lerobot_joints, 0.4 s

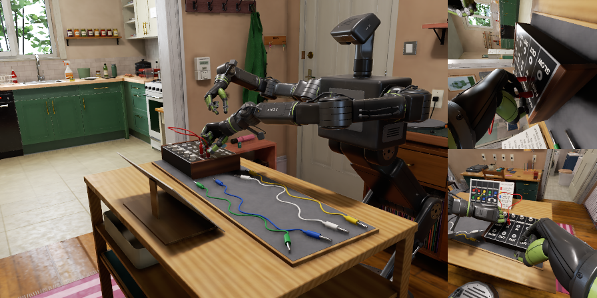R joints 125 95 -103 107 114 -67 24, 408 -373 199, -1 58 -81, 100 1 -1, 13, tips 15 27 125, 15 66 125, 6 44 74, -10 40 66, -22 39 59. L joints 92 -1 -97 75 56 -34 -10, 572 -203 91, 70 -8 -71, 5 100 -6, 2, tips 17 -34 106, 20 -58 107, 7 -44 67, -10 -42 59, -21 -40 53. Torso joints 336. Base. Camera 1120 924 450, -47 -84 -27, -87 49 -3
{"right_j1.pos": 124.5, "right_j2.pos": 95.3, "right_j3.pos": -103.2, "right_j4.pos": 107.0, "right_j5.pos": 114.2, "right_j6.pos": -66.5, "right_j7.pos": 24.3, "right_grip.pos": 13, "right_thumb_x.pos": 15.3, "right_thumb_y.pos": 27.2, "right_thumb_z.pos": 124.5, "right_index_x.pos": 15.4, "right_index_y.pos": 66.0, "right_index_z.pos": 125.0, "right_middle_x.pos": 6.3, "right_middle_y.pos": 43.8, "right_middle_z.pos": 74.1, "right_ring_x.pos": -9.9, "right_ring_y.pos": 40.3, "right_ring_z.pos": 65.8, "right_little_x.pos": -21.6, "right_little_y.pos": 39.3, "right_little_z.pos": 59.4, "left_j1.pos": 92.2, "left_j2.pos": -0.6, "left_j3.pos": -96.8, "left_j4.pos": 74.8, "left_j5.pos": 56.3, "left_j6.pos": -33.9, "left_j7.pos": -10.3, "left_grip.pos": 2, "left_thumb_x.pos": 17.0, "left_thumb_y.pos": -33.8, "left_thumb_z.pos": 105.6, "left_index_x.pos": 19.5, "left_index_y.pos": -57.8, "left_index_z.pos": 107.0, "left_middle_x.pos": 6.6, "left_middle_y.pos": -43.8, "left_middle_z.pos": 67.5, "left_ring_x.pos": -9.8, "left_ring_y.pos": -42.2, "left_ring_z.pos": 58.7, "left_little_x.pos": -21.3, "left_little_y.pos": -39.9, "left_little_z.pos": 53.1, "t1.pos": 335.8, "forward.pos": 0.0, "left.pos": 0.0, "turn_left.pos": 0.0}

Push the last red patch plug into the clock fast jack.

{"right_j1.pos": 124.5, "right_j2.pos": 95.3, "right_j3.pos": -103.2, "right_j4.pos": 106.9, "right_j5.pos": 114.2, "right_j6.pos": -66.5, "right_j7.pos": 24.2, "right_grip.pos": 13, "right_thumb_x.pos": 15.5, "right_thumb_y.pos": 27.3, "right_thumb_z.pos": 124.2, "right_index_x.pos": 15.3, "right_index_y.pos": 66.4, "right_index_z.pos": 125.0, "right_middle_x.pos": 6.4, "right_middle_y.pos": 43.7, "right_middle_z.pos": 73.2, "right_ring_x.pos": -9.9, "right_ring_y.pos": 40.3, "right_ring_z.pos": 65.9, "right_little_x.pos": -20.9, "right_little_y.pos": 39.2, "right_little_z.pos": 58.8, "left_j1.pos": 92.7, "left_j2.pos": -0.4, "left_j3.pos": -96.4, "left_j4.pos": 75.8, "left_j5.pos": 56.3, "left_j6.pos": -34.8, "left_j7.pos": -9.8, "left_grip.pos": 15, "left_thumb_x.pos": 17.2, "left_thumb_y.pos": -27.0, "left_thumb_z.pos": 106.7, "left_index_x.pos": 17.0, "left_index_y.pos": -67.2, "left_index_z.pos": 107.6, "left_middle_x.pos": 6.1, "left_middle_y.pos": -43.7, "left_middle_z.pos": 75.4, "left_ring_x.pos": -9.8, "left_ring_y.pos": -40.2, "left_ring_z.pos": 65.7, "left_little_x.pos": -20.9, "left_little_y.pos": -39.1, "left_little_z.pos": 58.8, "t1.pos": 335.7, "forward.pos": -0.1, "left.pos": 0.1, "turn_left.pos": 0.0}
